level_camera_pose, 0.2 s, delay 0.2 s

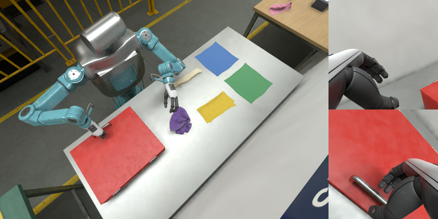R -428 897 250, -22 94 26, 62 34 -71, 39, tips 15 20 124, 21 74 125, 4 74 125. L -7 796 341, -17 76 -63, -55 46 70, 44, tips 15 -18 125, 21 -76 125, 4 -76 126. Base. Camera 1039, -4 92 39, 100 4 0
R393724312478594526562534429039t500500500i500500500m500500500 L498699335483576437445546570044t500500500i500500500m500500500 B500500500

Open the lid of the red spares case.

R393726313478594526561534429040t500499500i500501500m500500501
